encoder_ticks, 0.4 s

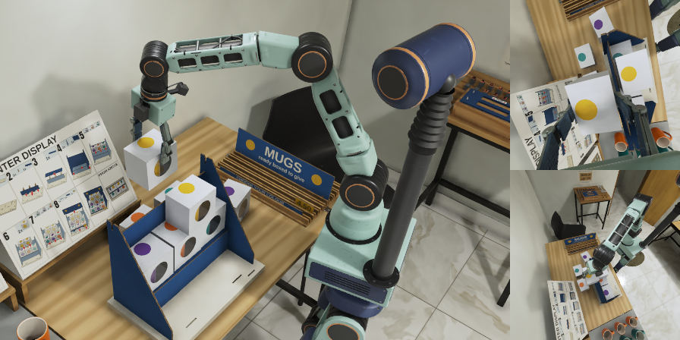R joints -3 25 18 79 -14 72 -53, 569 125 379, 11 -7 -99, -96 24 -13, 85. Torso joints 443. Base. Camera -105 1217 1388, 25 -72 -64, -91 -40 9
2010,2333,2254,2950,1885,2873,1448,85,443,0,0,2048

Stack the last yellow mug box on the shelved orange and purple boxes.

1927,2286,2285,2998,1899,2876,1555,83,443,0,0,2048
